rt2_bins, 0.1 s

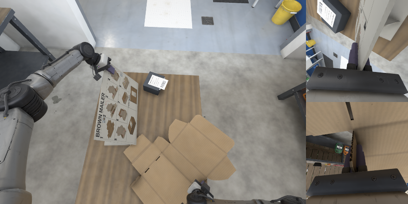R 110 -244 886, 30 -43 -85, 64 75 -15, 3. L 656 260 1021, 4 -50 -86, -6 86 -50, 3. Base. Head 3 68. Camera 218 4 1669, 38 2 -93, 6 -100 0

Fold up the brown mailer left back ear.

0 128 129 128 128 128 128 255 128 128 128 128 128 128 255 128 128 128 128 128
